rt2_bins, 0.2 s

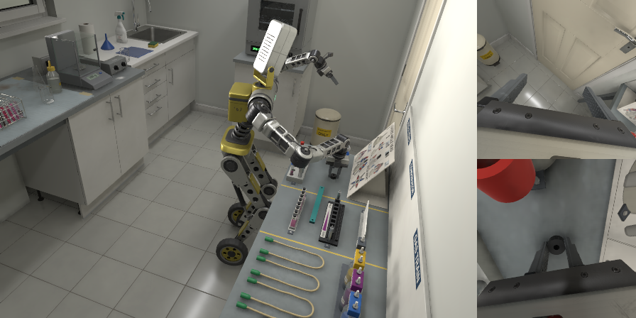R 478 -157 797, 0 0 -100, 100 -4 0, 31. L 432 475 1094, 66 26 -71, 37 -93 0, 110. Base. Camera 210 -1793 1886, -12 83 -55, 98 19 6

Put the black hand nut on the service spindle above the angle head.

0 128 128 134 128 128 128 255 128 128 128 128 128 128 0 128 128 128
